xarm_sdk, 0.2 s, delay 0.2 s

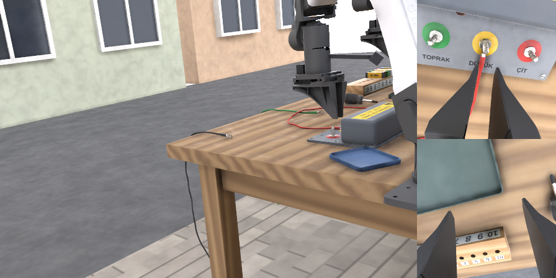R 397 -295 120, -2 -1 -100, 3 100 -1, 75. L 344 121 46, -4 4 -100, -5 100 4, 18. Camera -188 933 252, 75 -61 -24, -65 -75 -11
right.set_servo_cartesian([396.9, -295.2, 120.3, -179.4, -1.2, 178.5])
right.set_gripper_position(850)
left.set_servo_cartesian([343.9, 121.4, 45.7, 177.5, -2.1, -177.3])
left.set_gripper_position(208)

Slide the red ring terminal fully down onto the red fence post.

left.set_servo_cartesian([347.0, 117.5, 20.1, 179.4, 0.0, -176.9])
